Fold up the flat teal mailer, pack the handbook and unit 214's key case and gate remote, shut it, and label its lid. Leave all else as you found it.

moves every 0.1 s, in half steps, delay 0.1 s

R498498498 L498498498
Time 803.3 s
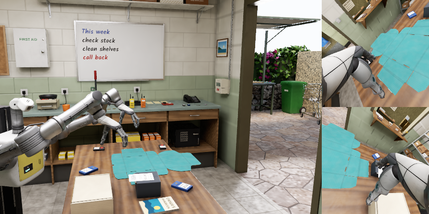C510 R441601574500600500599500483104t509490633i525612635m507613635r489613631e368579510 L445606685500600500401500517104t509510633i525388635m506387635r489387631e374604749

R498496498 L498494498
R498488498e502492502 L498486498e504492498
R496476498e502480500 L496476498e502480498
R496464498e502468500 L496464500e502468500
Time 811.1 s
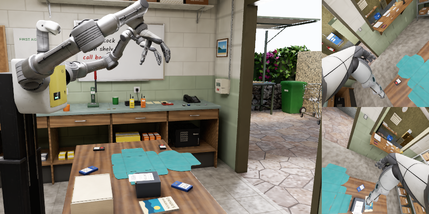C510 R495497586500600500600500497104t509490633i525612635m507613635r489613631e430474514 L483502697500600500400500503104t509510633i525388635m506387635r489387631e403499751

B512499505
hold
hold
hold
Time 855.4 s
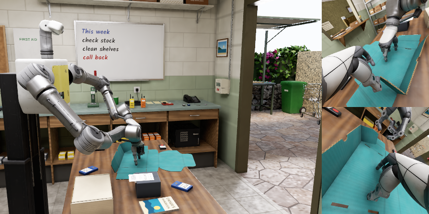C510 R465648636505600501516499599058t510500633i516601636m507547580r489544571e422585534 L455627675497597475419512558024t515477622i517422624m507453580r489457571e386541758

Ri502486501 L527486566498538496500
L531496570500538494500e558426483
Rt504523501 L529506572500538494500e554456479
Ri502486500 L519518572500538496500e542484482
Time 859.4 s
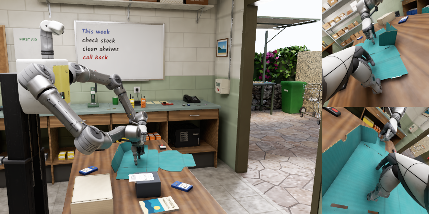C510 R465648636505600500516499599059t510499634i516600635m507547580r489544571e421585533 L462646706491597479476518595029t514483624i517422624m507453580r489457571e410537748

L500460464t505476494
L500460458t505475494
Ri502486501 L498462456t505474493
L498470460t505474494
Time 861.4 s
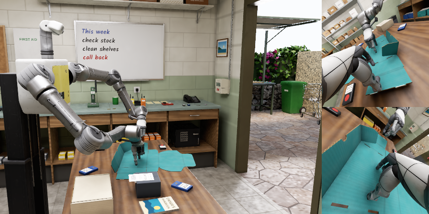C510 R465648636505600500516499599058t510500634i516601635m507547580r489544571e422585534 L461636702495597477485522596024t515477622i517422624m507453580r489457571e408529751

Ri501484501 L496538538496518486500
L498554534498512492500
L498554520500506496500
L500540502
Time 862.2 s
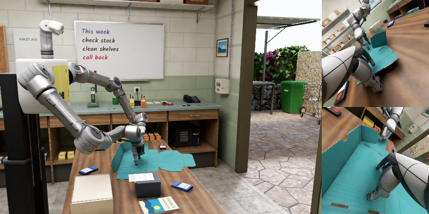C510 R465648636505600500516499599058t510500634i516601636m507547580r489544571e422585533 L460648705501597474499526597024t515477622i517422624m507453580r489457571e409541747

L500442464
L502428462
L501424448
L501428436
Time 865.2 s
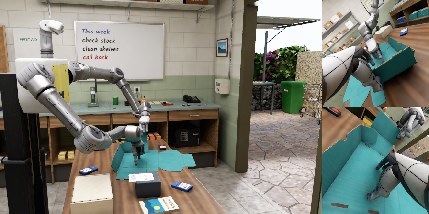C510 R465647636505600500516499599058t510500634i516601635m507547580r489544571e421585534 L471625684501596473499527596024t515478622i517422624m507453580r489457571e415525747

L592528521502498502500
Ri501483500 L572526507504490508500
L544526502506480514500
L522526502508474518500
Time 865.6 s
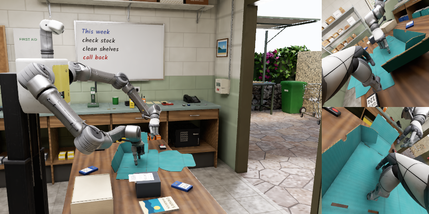C510 R465648636504600500516499599058t510500634i516601635m507547580r489544571e421585534 L486631689498597474493525596024t515478622i517422624m507453580r489457571e424534738

R498536492i501483501 L514534500508472520500
L510558498506482514500
L506580496504492506500
L500570496
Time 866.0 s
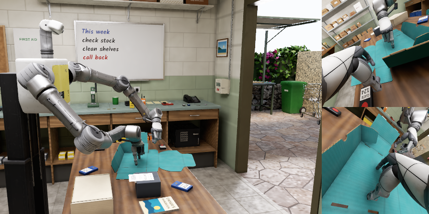C510 R465648636505600500516499599058t510500634i516601635m507547580r489544571e421585534 L489640690490597477476520595024t515478622i517422624m507453580r489457571e427540733

Rt504525501i501482502 L500542498
L500526498
L500522498
L502514494
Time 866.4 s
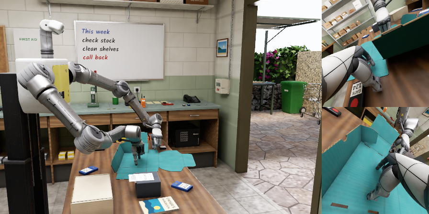C510 R465647636505600500516499599058t510500634i516600636m507547580r489544571e421585534 L488649689490597478476519595024t515478622i517422624m507453580r489457571e427549728

L502506488
L500504484
L500504484
Le506500496
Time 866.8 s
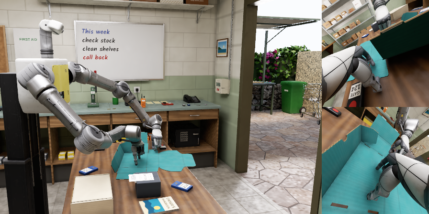C510 R465647636505600500516499599058t510500634i516600636m507547580r489544571e422585534 L489650688490597478475519595025t515479622i517422624m507453580r489457571e428550727

Rt504525500 Lt500497501
Lt501496501
Ri502484500 Lt501495501
L500506492
L500506490t501494500
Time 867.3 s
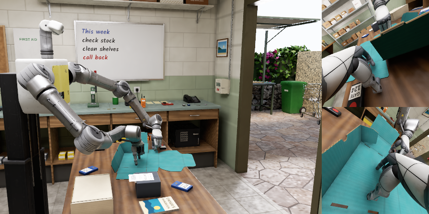C510 R465647636505600500516499599058t510500634i516600636m507547580r489544571e422585534 L489650687490597479475518595027t515480622i517422624m507453580r489457571e428549727

L500506486t501493500
hold
Ri502484501 Lt501492500
L500500488t502490500
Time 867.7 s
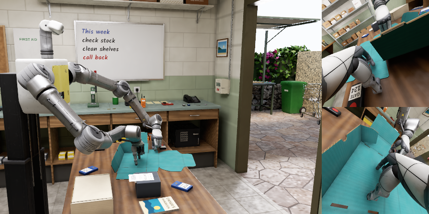C510 R465648636505600500516499599058t510500634i516600635m507547580r489544571e422585534 L489650687490597479475518595028t514481622i517422624m507453580r489457571e428549727

L500494488
L500486486t502489500
Rt504526500i501484502 L500478486t502487499
L500470484t503486498
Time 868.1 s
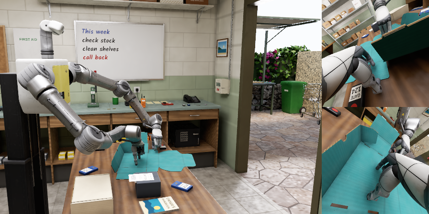C510 R465648636505600500516499599058t510500634i516600635m507547580r489544571e421585534 L489649687490597479475518595029t514483624i517422624m507453580r489457571e428547728

L500466480t503484497
L500466478t503483497
L500468476t503482496
L500472474t503482496
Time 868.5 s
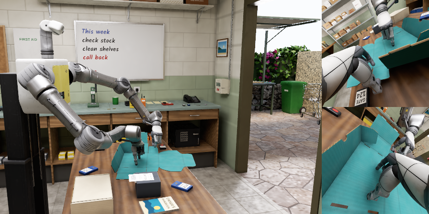C510 R465647636505600500516499599057t510500634i516600636m507547580r489544571e421585533 L489642685490597479476518595029t514482624i517422624m507453580r489457571e428541731

Ri501485501 L500476476t503482496
Ri502485501 L500488480t503484497
hold
hold
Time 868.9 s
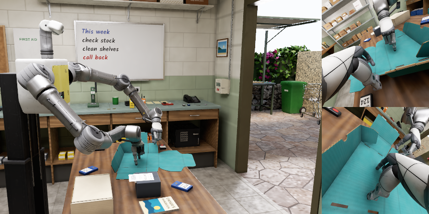C510 R465647636505600500516499599057t510501634i516600636m507547580r489544571e422585534 L489636683490597479475518595018t516471619i517422624m507453580r489457571e428537732

Lt500497502
Ri502485500 L502508492t500500503
L502502500500502498500t499502504
L500508508496510492500t499503504
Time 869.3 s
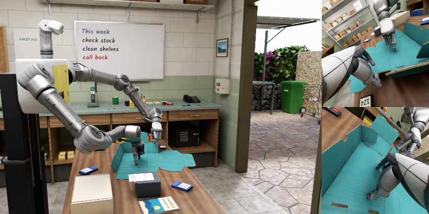C510 R465647636505600500516499599057t510501634i516601636m507547580r489544571e422585534 L489636683490597478475519595014t517468619i517422624m507453580r489457571e428537732

L498516514494520484500t499504503
Ri501484501 L494518518492524482500t499503502
L494520522492524482500t500503501
L496538526496518486500t500503500
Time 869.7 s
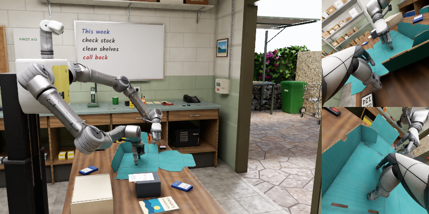C510 R465648636505600500516500599057t510501634i517601635m507547580r489544571e422585534 L488638685496597476488523597020t516473623i517422624m507453580r489457571e427540733

Rt504524500 L498556526498510492500t500503499
L500552514
Ri501484502 L500536498
L500518478
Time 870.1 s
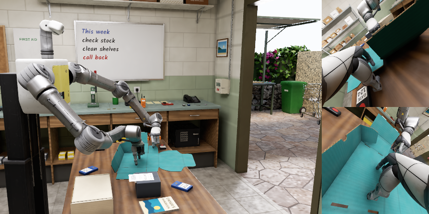C510 R465648636505600500516500599057t510501634i516601635m507547580r489544571e422585534 L488647690500596474498526596023t515477623i517422624m507453580r489457571e426551728

L500506464
Ri501484501 L502494464
L502484470
L502470472
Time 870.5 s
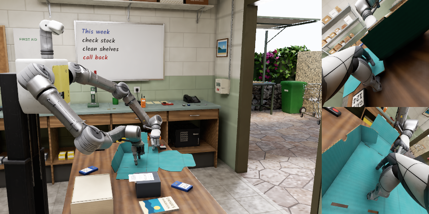C510 R465647636505600500516499599057t510501634i516601636m507547580r489544571e422585534 L488649685500597474498526597023t515477622i517422624m507453580r489457571e427551727

L500458466
Ri501484501 L502458454
L501466442
L501478432
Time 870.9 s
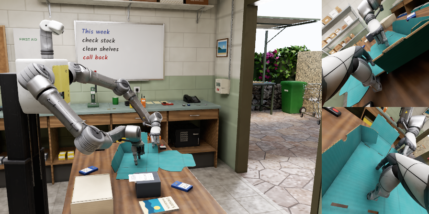C510 R465647636505600500516499599057t510501634i516600636m507547580r489544571e422585534 L488642678501597474498526597024t515478623i517422624m507453580r489457571e428545730

L501492428e522494478
L501512428t500499499
L499528434
L499540448
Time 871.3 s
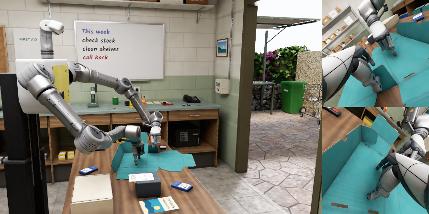C510 R465647636505600500516499599057t510501634i516600636m507547580r489544571e422585534 L488640663500597474498526597025t515478622i517422624m507453580r489457571e432543726

L502542464
Rt504524501 L500530480
L500506494
L498468510
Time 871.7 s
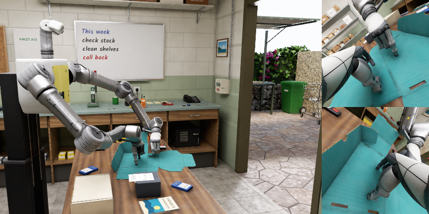C510 R465647636505600500516499599057t510501634i516601636m507547580r489544571e422585534 L488647655500597474498526597024t515477621i517422624m507453580r489457571e433549720

L498436524t500500501
L494424540
Rt504523500 L485430552
L483434558
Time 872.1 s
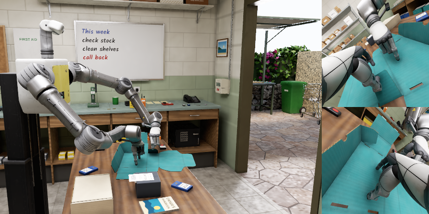C510 R465647636505600500516499599057t510501634i516600636m507547580r489544571e422585534 L488636659501597474498526597024t515477622i517422624m507453580r489457571e432540727

L483440556
L488464534
L496488512
hold
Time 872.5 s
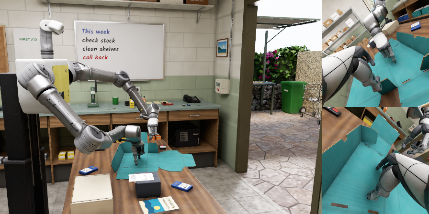C510 R465647636505600500516499599057t510501634i516600636m507547580r489544571e422585534 L484625670501597474498526597024t515477622i517422624m507453580r489457571e426530737

Ri502485500 L502502498
hold
hold
hold
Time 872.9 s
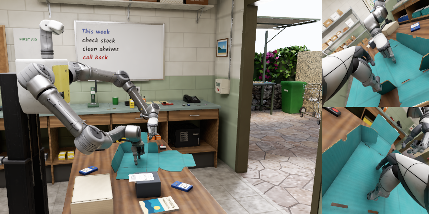C510 R465648636505600500516499599057t510501634i516601635m507547580r489544571e422585534 L484625670501597474498526597024t515477622i517422624m507453580r489457571e426530736

L500500500
hold
Ri501484502
hold
hold
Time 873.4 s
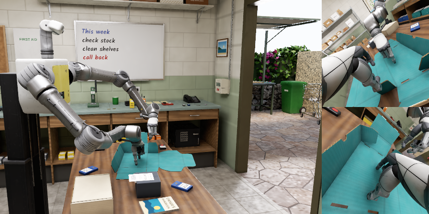C510 R465647636505600500516499599057t510501634i516601635m507547580r489544571e422585534 L484625670501597474498526597024t515477622i517422624m507453580r489457571e426530737

Lt500501501i500498502m500500501
Lt498506506i501491508m499499512r500501505
Lt496517512i502479512m498488535r499498528
Lt495527510i507472509m499457550r498477552
Lt496525504i507480503m500443541r498438553
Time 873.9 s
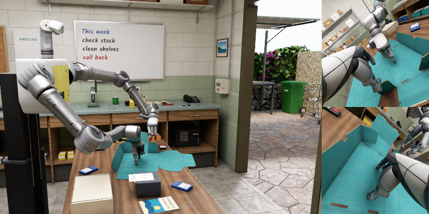C510 R465647636505600500516499599057t510501634i516600636m507547580r489544571e422585534 L484625670501597474498526597036t513484629i517410632m506452595r489459580e426530737

Lm501453518r500439531
Lt499507498i502497499m501475502r501455507
Lm501487499r501481498
Ri501485501 Lm501492500r501491499
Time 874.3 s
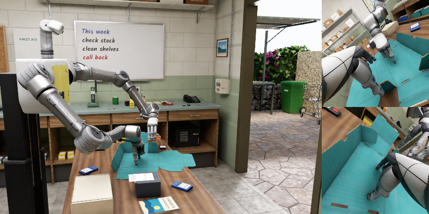C510 R465647636505600500516499599057t510501634i516600636m507547580r489544571e422585534 L484625670501597474498526597098t509508633i524394637m506395635r488396633e426530737

Lt500501500
Rt503516501i501489501 Lt501496501m500503500r500501500
R496520488504512498500t501509500i500493500 L494498500504494500500t501492501i501501499m500507500r500506500
R496498484506526494500t502509499i500492498 L488496504510484500500t502489501i501505500m500510501r500509500
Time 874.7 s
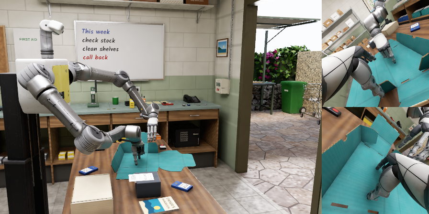C510 R465647636505600500516499599057t510501634i516600636m507547580r489544571e422585534 L484625670501597474498526597104t509509633i524391636m507388635r489387632e426530737

R492476484510534492500t502510496i499491495 L482494504512478500500t501495500i500507499m500506500r500510500
R492456486512536488500t502510492i500492492 L476490504512476500500t501496500i500504498m500505500r500504500
R492444486510538486500t502509490i500491490 L474488504512476500500t501497500m500505500r500504500
R494444488508538488500t502509492i500491493 L478490504514476500500t500496500i500494499m500502500r500503500
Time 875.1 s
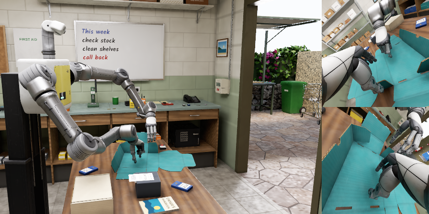C510 R465643633510599503535493593039t513513630i516588631m507547580r489544571e411593530 L481624672503598482485519597085t510500634i525400636m507397635r489398632e422525741

R494450484508538488500t501509499i501493499m500500499r500500499 L482494504514476500500t501485500i500502501m500506500
R490458480508536488500t499496503i500501500m500500501r501500500 L482496502512478500500t500498500i500502500m500501500r500501500
R482466472508536488500t499497500i500500499m500500501 L468508474510480500500t500503500i500504500
R474470464508536488500t500498497i500500498m500500501r500500501 L449522441510482500500i500501499
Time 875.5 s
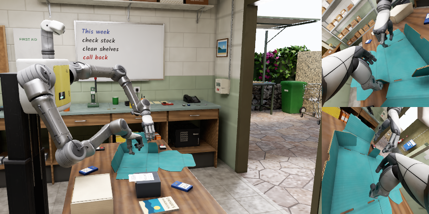C510 R464632631519598506558484580026t515521625i517580625m507547580r489544571e398601532 L477623673505600492468509594072t512490634i525400636m507403635r489400632e419520744

R468476460508536486500t501503497i500498499 L437532419510482500500
R466480458508538486500t501504499 L437536417510484500500
R466482458506538488500t500505500i501495499m500500499r500500499 L449548435508488500500
R466482458506536488500t501514497i503485495m500500497r500500497 L466562454506492500500
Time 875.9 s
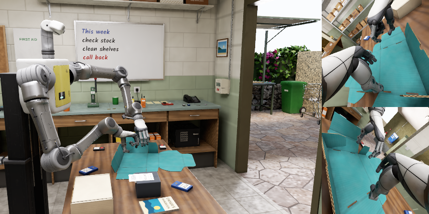C510 R458627623529596506575474561027t515520623i517579623m507547581r489544572e380609533 L466629659505600500456503590079t511497634i525401635m507401635r489400632e423523741

R466484460506536488500t500499499i500501500m500500499r500499500e420518517 L482572476
R466484458508536488500t500499500i499504502m500500501r500500501e422514517 L492574490500498498500
R464488458508536488500t499494501i498508503e432508511 L496552498
R460494460506538488500e444504501
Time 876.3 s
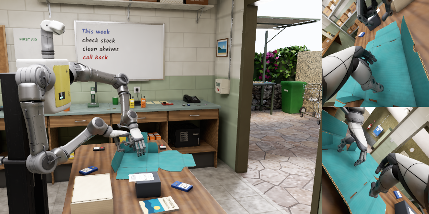C510 R452623615537593502585465539021t515524622i517576623m507547579r489543571e363613536 L462643653505600502452500588079t511497634i525401635m507401635r489400632e424537737

R458502462506538488500i500501500e442502505
R458508464508536488500e432502515 L500498498
R456512466508536490500e426500521
R456514466506536490500
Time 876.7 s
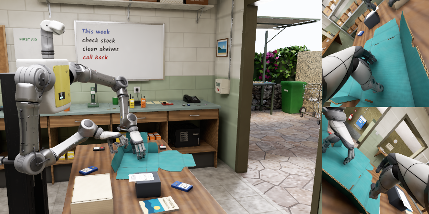C510 R444623607545590497589456514024t515522622i517578624m507547580r489544571e349613537 L462646653506600502452501588079t511497634i525401635m507401635r489400632e423540737

R456514466506536488500
R458516468508536488500
R464530472506530490500
R472550478504522494500
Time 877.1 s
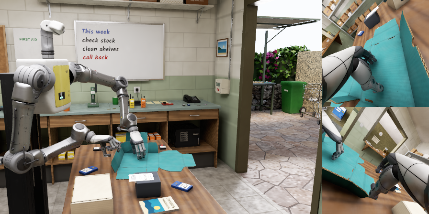C510 R436626600550586490585449488024t515522622i517578624m507547580r489544571e334612541 L462646654506600502452501588079t511497634i525401635m507401635r489400632e423540737

R484542486502512496500
R492520494
hold
hold
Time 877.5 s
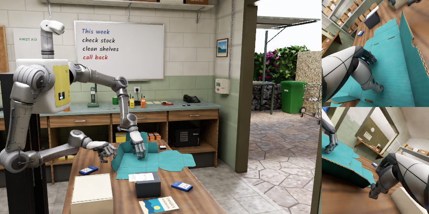C510 R432633597552585486582447478024t515522622i517578624m507547580r489544571e330611542 L462646654506600502452501588079t511497634i525401635m507401635r489400632e423540737

hold
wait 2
L496496496
hold
hold
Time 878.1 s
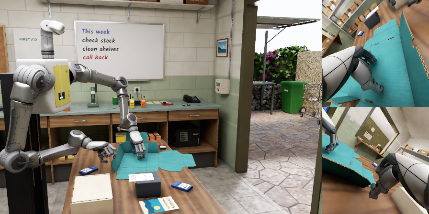C510 R432633597551585486582447478024t515522622i517578624m507547580r489544571e330611542 L462646653506600502452501588079t511497634i525401635m507401635r489400632e423540737

hold
L498502500
L498512500
L498518498
L498518498
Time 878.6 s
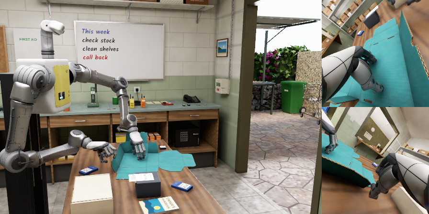C510 R432633597551585486582447478024t515522622i517578624m507547580r489544571e330611542 L462647653506600502452501588079t511497634i525401635m507402635r489400632e423541737

L498518498t500499500
hold
Li501498501
Lt500497500
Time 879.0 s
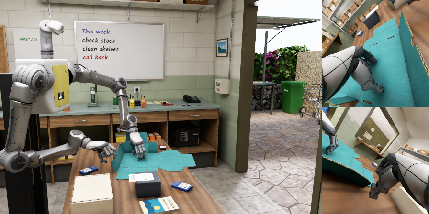C510 R432633597551585486582447478024t515522622i517578624m507547580r489544571e330611542 L462647653506600502452502588080t511499633i524403635m507402635r489400632e422543736

L496518502t501496500
R504506498 L496520502i501496500
R516528500500502500500e520504500 L496524500t501496501
R526546500 L498526500t501496501
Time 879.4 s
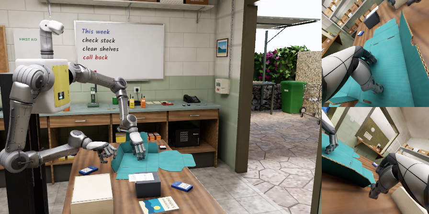C510 R432634597551585486582447478024t515522622i517578624m507547580r489544571e330611542 L462647653506600501452502588080t511498633i524402636m507401635r489400632e422543737

R530554500
R534542500 Lt501495501i502496500
R544512494502500502500 Lt501494501i502495500
R556486493504496506500
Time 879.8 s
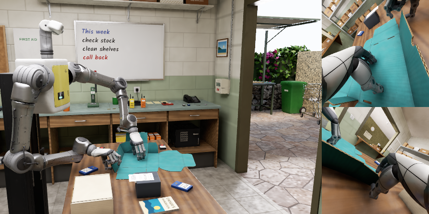C510 R439644597551585485582447478024t515522622i517578624m507547580r489544571e336612542 L462647653506600501452502588080t511499634i524403635m507401635r489400632e422543737

R568482499510488514500e548506497 Lt501494501
R568486511514480520500t500501500e560504489 Lt501493501i502495500
R552492519514480520500e566502479 Li502495500
R536496524512482516500e562500477 Li502494500
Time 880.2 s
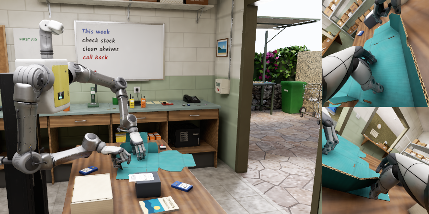C510 R452641599543590496589457482025t515522622i517578624m507547580r489544571e346614542 L462647653506600501452502588080t511498634i525403636m507401635r489400632e422543736

R528498524510484516500e556498481
R526500526508486516500t500501500e560496481
R520502530508486514500e560494481 Lt501492500
R516504532508484514500t500501500e550494489 Li502493499
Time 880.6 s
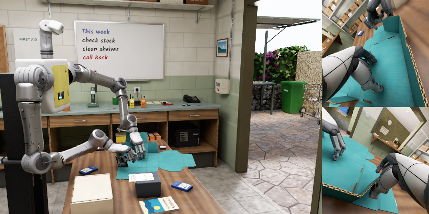C510 R457641605532594506594468490024t515523622i517578624m507547580r489544571e359613538 L462647653506600501452502587080t511498634i525403636m507401635r489400632e422543737

R516504532508484514500e540496500
R512504536508484514500e536496504
R506508538508482516500 Lt501492501
R500510538508482516500 Lt501492501
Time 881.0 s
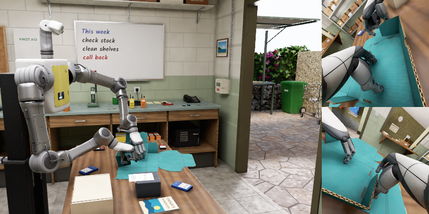C510 R459643613521597515598478500024t515523622i517578624m507547580r489544571e368612537 L462647653506600501452502587080t511498633i525402635m507401635r489400632e422543737

R498510538506482516500
R494510542506480516500 Lt501491501i501493499
R481516552508476518500
R475516548508478516500
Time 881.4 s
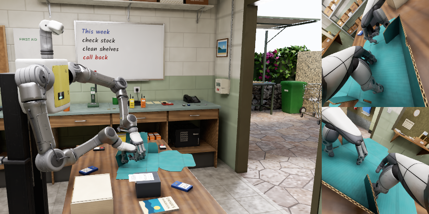C510 R457645622507597521599490514024t515523622i517578624m507547580r489544571e375611538 L462647653506600502452501587080t511498633i525402635m507401635r489400632e422543737

R482508526504488510500 Li501493500
R494502506
Rt500499501 Lt501490501i501493500
R500500498
